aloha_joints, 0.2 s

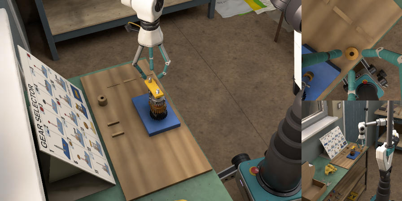R joints 113 59 -111 106 -83 83 26, 492 -249 67, 0 0 -100, -95 -32 0, 44, tips 0 -28 200, 25 14 200, -24 14 200. Torso joints 291. Base. Camera 675 654 911, -13 -67 -73, -97 23 -4
[1.980, 1.030, -1.932, 1.852, -1.444, 1.449, 0.455, 0.25, 0.000, -0.028, 0.200, 0.025, 0.014, 0.200, -0.024, 0.014, 0.200, 0.291, 0.000, 0.000, 0.000]

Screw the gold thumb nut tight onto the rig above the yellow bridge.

[1.967, 1.030, -1.935, 1.851, -1.451, 1.437, 0.457, 0.25, 0.000, -0.028, 0.200, 0.025, 0.015, 0.200, -0.024, 0.014, 0.199, 0.291, 0.000, 0.000, 0.000]
